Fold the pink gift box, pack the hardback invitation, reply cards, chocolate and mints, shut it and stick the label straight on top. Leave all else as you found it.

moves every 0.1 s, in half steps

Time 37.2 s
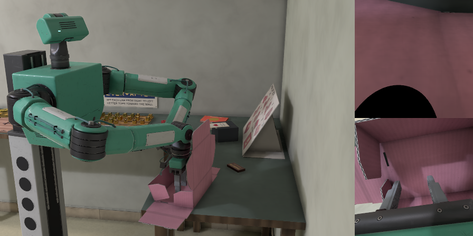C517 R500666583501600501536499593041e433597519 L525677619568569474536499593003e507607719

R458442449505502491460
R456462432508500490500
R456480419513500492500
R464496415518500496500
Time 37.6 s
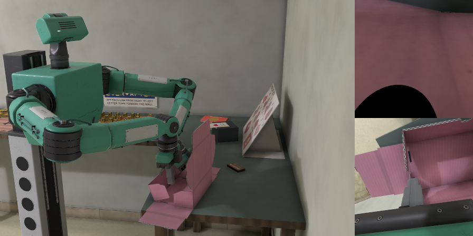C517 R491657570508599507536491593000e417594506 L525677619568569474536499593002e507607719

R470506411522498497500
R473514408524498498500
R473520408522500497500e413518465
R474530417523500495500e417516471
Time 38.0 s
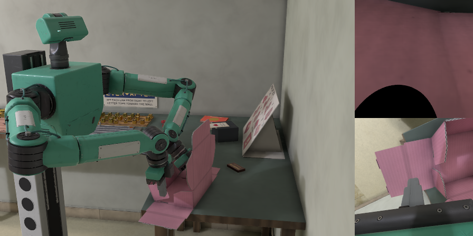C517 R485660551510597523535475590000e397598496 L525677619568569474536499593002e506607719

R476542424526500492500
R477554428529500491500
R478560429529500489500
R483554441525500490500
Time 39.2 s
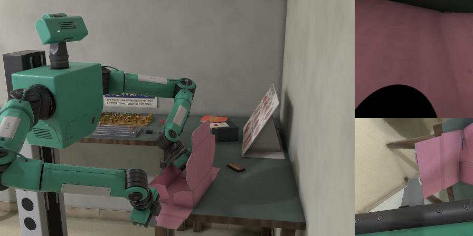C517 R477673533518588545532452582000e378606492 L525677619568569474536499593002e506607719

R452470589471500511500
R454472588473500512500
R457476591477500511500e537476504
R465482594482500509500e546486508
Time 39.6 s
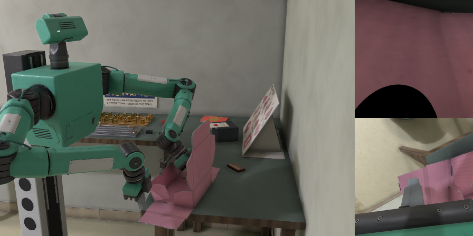C517 R467668552511596527535471589000e382601492 L525677619568569474536499593002e507607719

R473490601e553498512
R480498605497498501500e558508516
R495502604e570510523
R509502601500500500500
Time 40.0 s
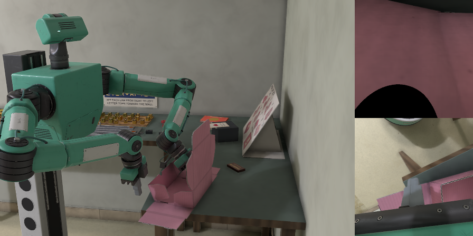C517 R463667573509597522535476590000e394601495 L525677619568569474536499593002e507607719

R527500586
R538500562
R543500530
R539500505 L497528501500502506500
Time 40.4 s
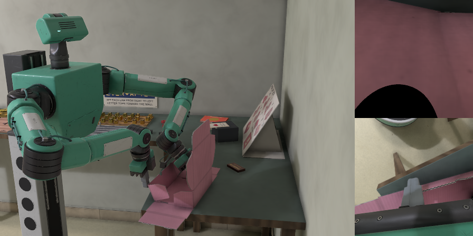C517 R470667586509597522535476590000e408603501 L525677619568569474536499593002e507607719

R537500492
R536500489
R526500492
R506500494
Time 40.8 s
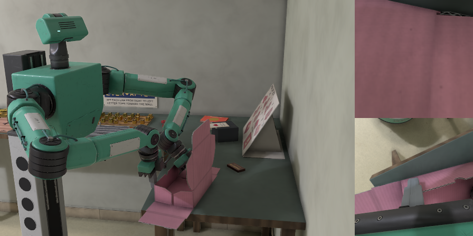C517 R477667584509597522535476590000e411603503 L525677619568569474537499593002e507607719

R472498477
R448496454
R451496428e420486463
R472498412e422484468
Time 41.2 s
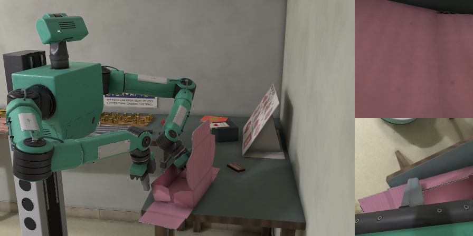C517 R469666576510597522535476590000e400602498 L525677619568569474537500593002e507607719

R493502404504500499500
R505506406507500498500
R520514407512500496500
R531520413517500493500
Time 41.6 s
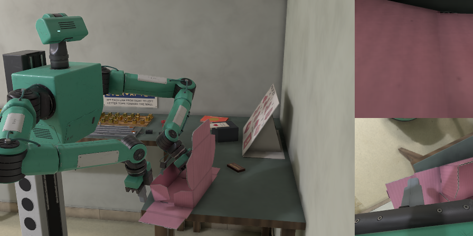C517 R469667556511595528535470589000e385602493 L525677619568569474537500593002e506607719

R537524413520500492500
R536522415522500493500
R538522416522500493500
R534520421520500492500
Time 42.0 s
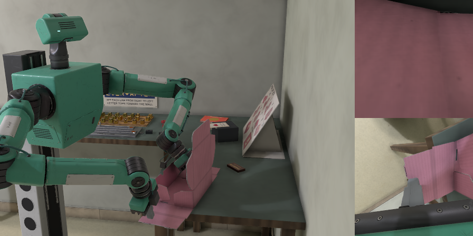C517 R477672538516589542533455583000e380605492 L525677619568569474537500593002e506607719

R524514451511500493500
R509504482
hold
R501498503
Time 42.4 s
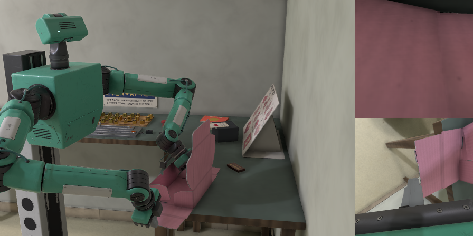C517 R479674531519586547531450581000e379607493 L525677619568569474537500593002e506607719

hold
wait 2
R503500503
hold
hold
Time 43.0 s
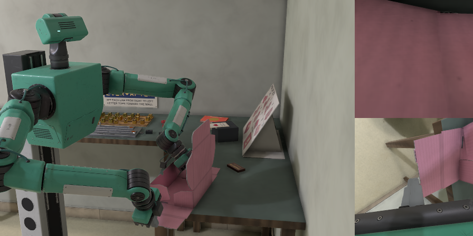C517 R480674531519587546531450581000e380607493 L525677619568569474537500593002e506607719

hold
R503538510510502497500e503516503
R509572518517502493500e510534508
R512566532514502496500
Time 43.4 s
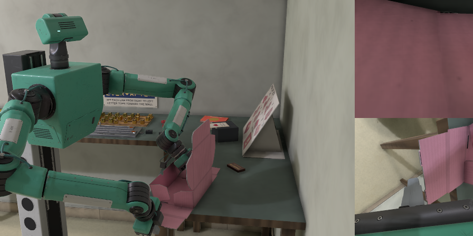C517 R481683534521582553530443577000e380610493 L525677619568569474537499593002e507607719

R517526542505500498500
R517486542
R511462534
R513452534
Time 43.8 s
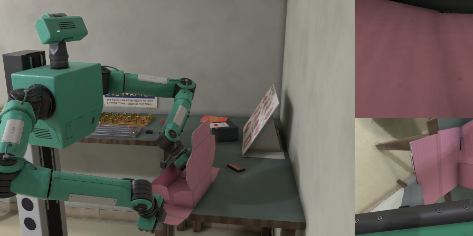C517 R483680539522582553530443576000e383611494 L525677619568569474537499593002e507607719

R516456544
R519468547
R515474535
R512476527
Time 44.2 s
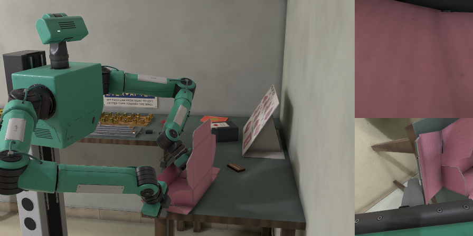C517 R486674547522582553530442576000e386610494 L525677619567569473537500593002e506607719

R508472524
R512464527495500502500
R513456530487500506512e532472505
R514456532478500509500e544460507
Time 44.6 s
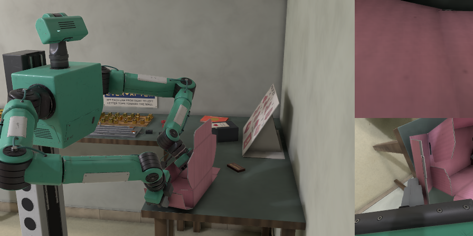C517 R488666552520585548532448579007e390607495 L525677619567570474536500593003e506607719

R515462537473500512530
R513472534468500514500
R512474532463500515518
R513478530461500514500
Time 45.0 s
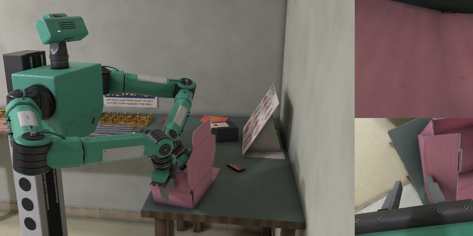C517 R490660559511596527536471589047e402598498 L525677619568569474536500593002e507607719

R513484530461500514517
R514488532463500515500
R515492537468500514500
R518500546483500507503
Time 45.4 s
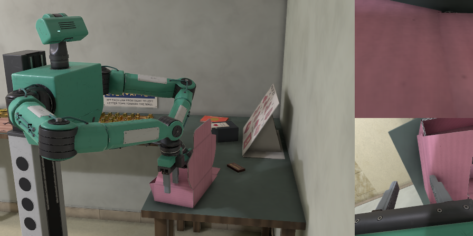C517 R493657564501600503538497593061e417592506 L525677619567569473536500593002e506607719

R521512554500498500500
R521522550522498491500
R519528543535498485500e477540486
R520530522536500483492e469538481
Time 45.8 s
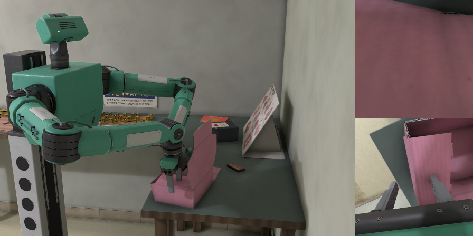C517 R496660571508598517536481591064e419595507 L526677620568569475536499593003e506607719

R523526512531502479481e470538483
R523528506527506478500
R516530503519506477500
R514538503496508482500
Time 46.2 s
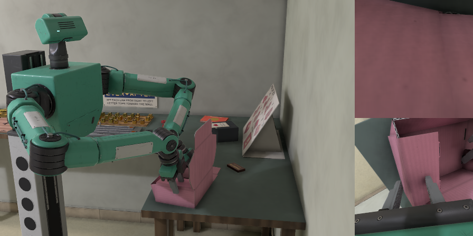C517 R499662573523591533533460586046e412602503 L526677620568569475535499594003e506607719

R512546502472510488497
R514554503460510494500
R513566498455508497493
R514580496454508499500
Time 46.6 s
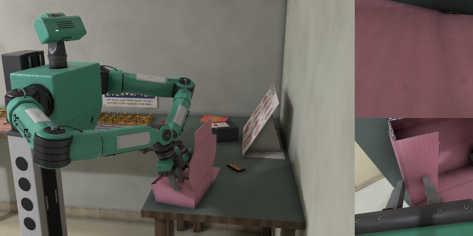C517 R499661574532594511534478591036e415598505 L526677620568569475535499594002e506607719

R514594490454508499494
R510508497506500502500 L508508496499500502500
R510508497519498507500
hold
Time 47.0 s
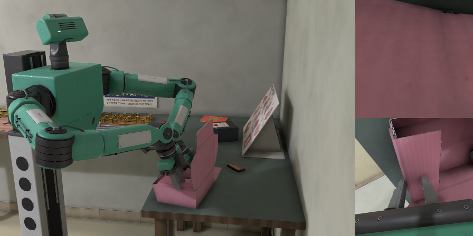C517 R500660573532594512534477591031e415597505 L527677619568569476535499594003e507607719

R499516504493500502505
L497508501
R501512503501500503515 L497512501501500503500
R502504501510502508500 L497524501504500508500
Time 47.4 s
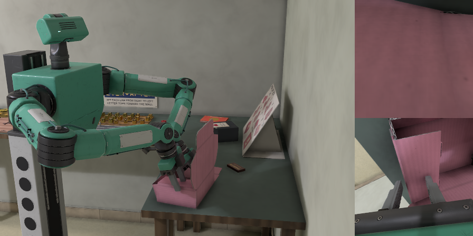C517 R500661574530595512534477591046e416597505 L527677619568569476535499594002e507607719

R504502499519500513506 L498534499505502510500
R503510497523498512500 L497534501504502512500
R503520497522496510496 L497534501
R503528497520496505500
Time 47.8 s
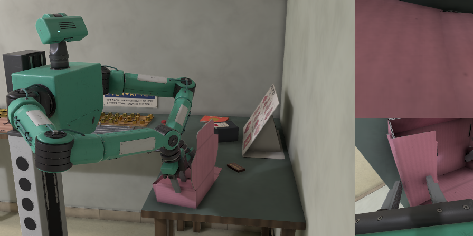C517 R501662574523593527535466587048e414600505 L527677619567570476535499594002e507607719

R504532499513500500497
R506534500499502497500
R507538498491502497500
R507536498
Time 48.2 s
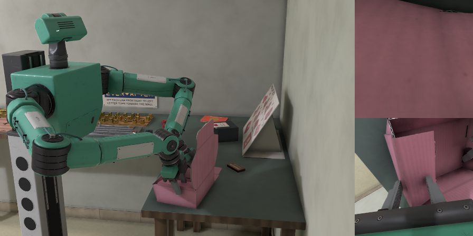C517 R501663574525592531533462586047e413602504 L527677619567570476535499594002e507607719

hold
R506534496492504504500
R506534496
hold
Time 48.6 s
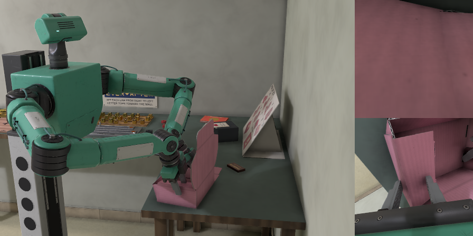C517 R501664574525592531533461586047e413603504 L527677619567570476535499594002e507607719

hold
hold
hold
hold
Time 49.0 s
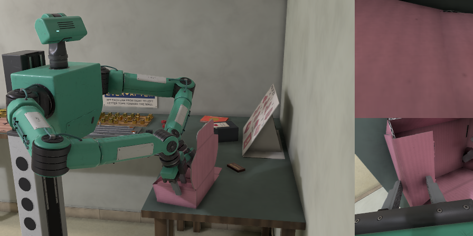C517 R501664574525592531533462586047e413603504 L527677619567570476535499594002e507607719

hold
R505520498490508503500
R500508500490516503504
R490506505490530503500
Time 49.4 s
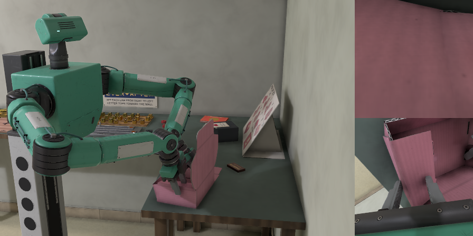C517 R501664574526593527540464584051e413602504 L527677619567570476535499594002e507607719

R478508509490542503508
R464508513492550504500
R455506514492556504508
R454506511494562506500e509492505
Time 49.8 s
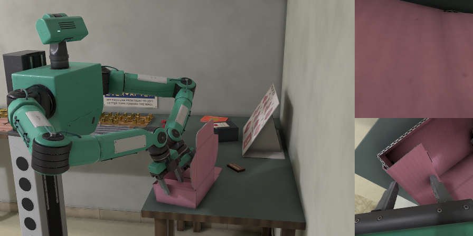C517 R494664577532594513568468566063e413601504 L527677619567570476535499594002e507607719

R456504510494568506509
R459504509493570508500
R464504511495568509503
R474506512497556509500
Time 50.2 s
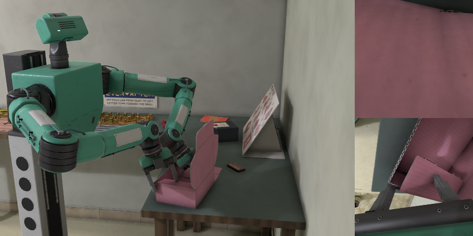C517 R486664579530595495592472527077e417601506 L527677619567570476535499594002e507607719

R485508514497540509500
R492508510498522506500
R498508506
hold
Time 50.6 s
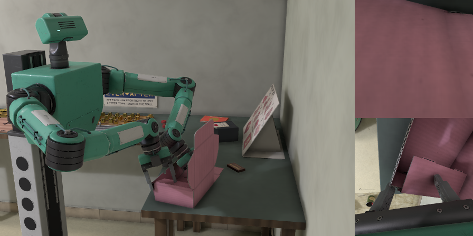C517 R485664581527596489595475516078e421601509 L527677619566571475537499593003e507606719

hold
R499506504506512506496
R497504503508518507500
R502504501508516507500
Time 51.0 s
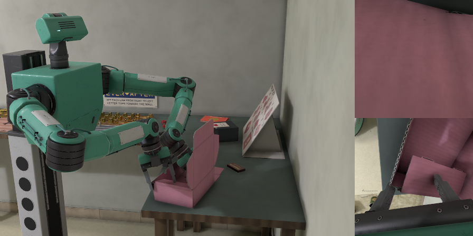C517 R484664581526596490596475512077e421601509 L528677619566571475537499593003e507606720

R505506498505514510500
R505512498503510520490
R507518498502510530500
R507526498501512534500
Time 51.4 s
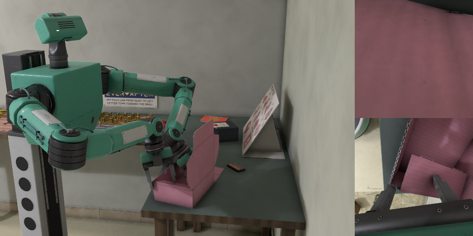C517 R484664581518598489598484513075e423601510 L528677619566571475537499593003e507606720

R506534500502514537493
R506538500
R506538500505514523500
hold
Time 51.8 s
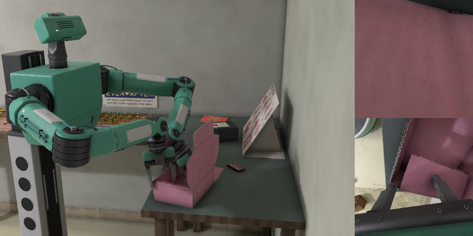C517 R484664581512598488599489513074e425600512 L528677619566571475537499593003e507606719

R505538498505512521504
hold
R506538500
hold
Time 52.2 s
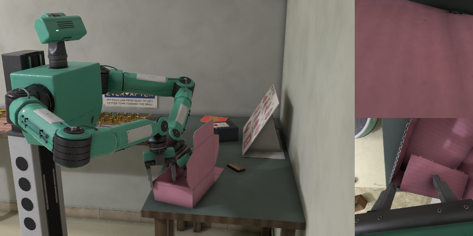C517 R485664581511599488599490513073e426600513 L528677619566571475537499593003e507606719

R506538500
hold
hold
hold
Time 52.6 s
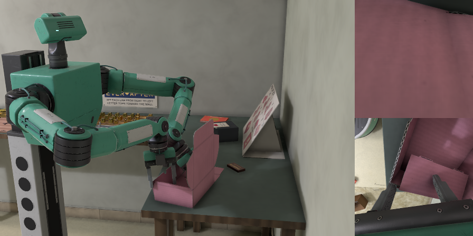C517 R485664581510599488599491513073e426600513 L528677619566571475537499593003e507606719

hold
hold
hold
hold
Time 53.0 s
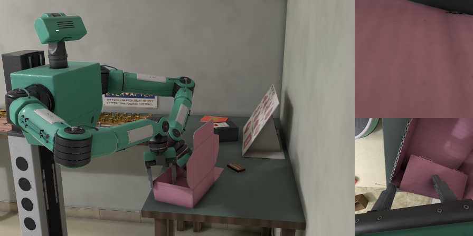C517 R485664581510599488599492513073e426600513 L528677619566571475537499593003e507606719

R500522500522506493510
R494508500534502476516
R487504502527508482500
R487498508511514500500e486502491
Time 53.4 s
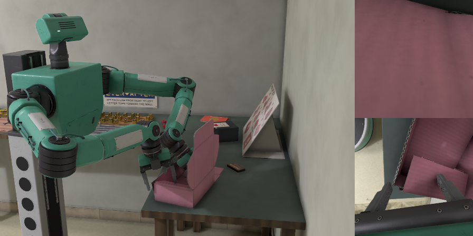C517 R483664581523597503597477509089e416604506 L528677619566571475537499593003e507606720

R492500516502518505500e514496509
R501502515501518504488
R504502506501510498500
R506504496500502494488
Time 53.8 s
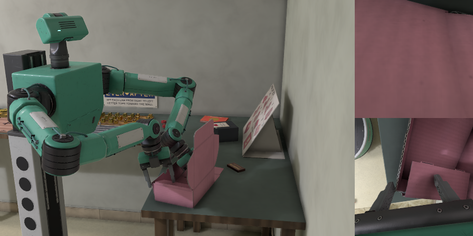C517 R483664583523597502597477500073e418603507 L528677619566571475537499593003e507606719

R507506492499498491500
R510508491500496494500
hold
R506504496501498498500
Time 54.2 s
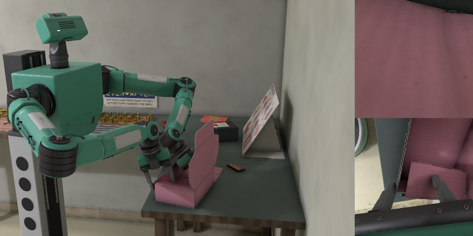C517 R484665582526596502596473502070e416604506 L527677619566571476536499593002e507606719

hold
R503502499
hold
R503502499500500500495
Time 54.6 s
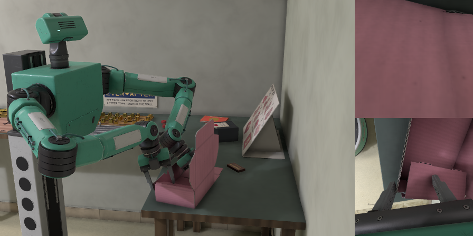C517 R484665582527596502596473502070e416604506 L527677619566571476536499593002e507606719

R506500494499494497500
R508500490497490497500
R507502492497492503500
R506508496497498514500
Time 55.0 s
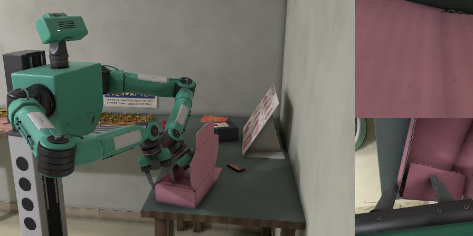C517 R485664581528596502596472507066e415604505 L527677619567571476535499594002e507606719

R506512500496500524500
R504514501496500528500
R504512501499500521500
hold
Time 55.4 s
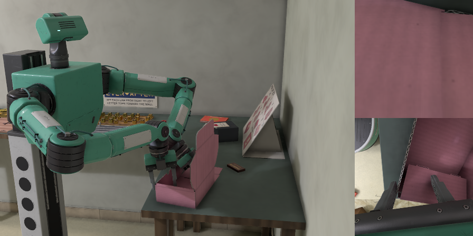C517 R486666581512599501599488508066e421603509 L527677619567571476535499594002e507606719

hold
R501506498499500502500
R501506498499500504500
R501514498499500510500
R501520498498500516495
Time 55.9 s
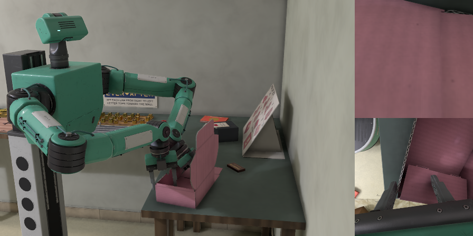C517 R486666581509600501599491508066e422603510 L527677619567571476535499594002e507606719

R499528497498498516500
R496532494499496510500
R496522494
hold
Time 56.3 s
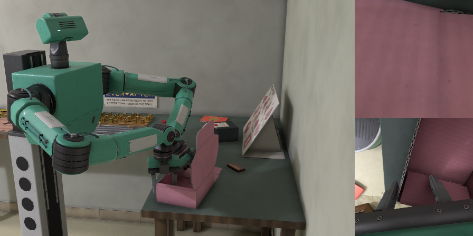C517 R486670581502600500600498510061e424605512 L527677619566571476535499594002e507606719

R499504497499500502500
hold
hold
R499502491500480500504
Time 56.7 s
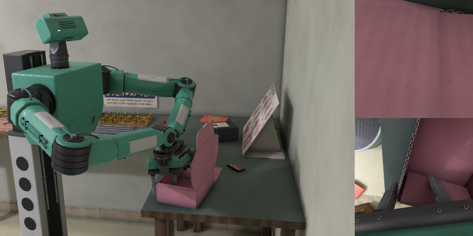C517 R485671580502600500600498510061e424605511 L527677619566571476535499594002e507606719

R495504483498460499507
R499506478496444499500
R505506479492436497488
R519504483489432496500e508484503
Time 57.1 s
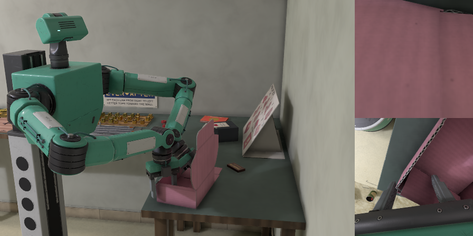C517 R485672577503600498589498545067e422604510 L527677619566571476535499594002e507606719

R531504490487430493472e518480510
R546506491486430486500
R557506484484434479488
R562506481484442473500
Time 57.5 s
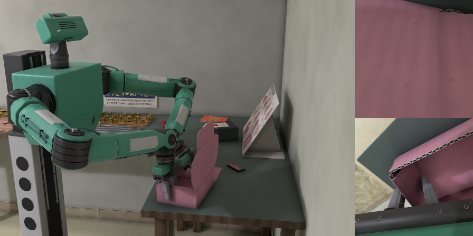C517 R493672574515599493557498582030e424601511 L528677619567571477534499594002e507607718

R559506483487456472500
R540506489492474480500
R517502495
hold
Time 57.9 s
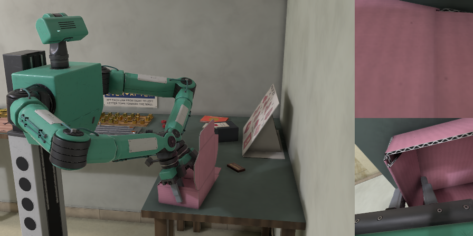C517 R501673572529595492537497593028e423601511 L528677619567571477534499594002e507607718

hold
R510508501493498491500
R516514502487494483490
R513508500491494478487
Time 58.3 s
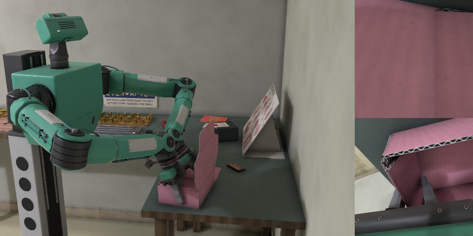C517 R502674571535593487536500593025e424601511 L528677619567571477534499594003e507607718

R509500499500498475490
R505494498510500472490
R506486496514502471490
R505484498506502477492
